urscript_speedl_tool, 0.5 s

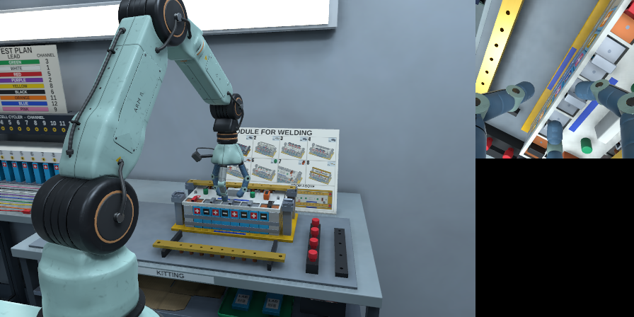R -39 382 934, -2 99 -11, 26 11 96, 49, tips 0 -33 146, 29 16 146, -28 16 147. Base. Camera 526, -1 28 96, 100 3 0

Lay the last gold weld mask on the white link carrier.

speedl(in_tool([0.000, -0.183, 0.149, -0.02, 0.01, -0.02]), a=5)
rq_move(167)
set_thumb([0.000, 0.000, 0.000])
set_index([0.000, 0.000, 0.000])
set_middle([0.000, 0.000, 0.000])
set_base([0.000, 0.000, 0.000])
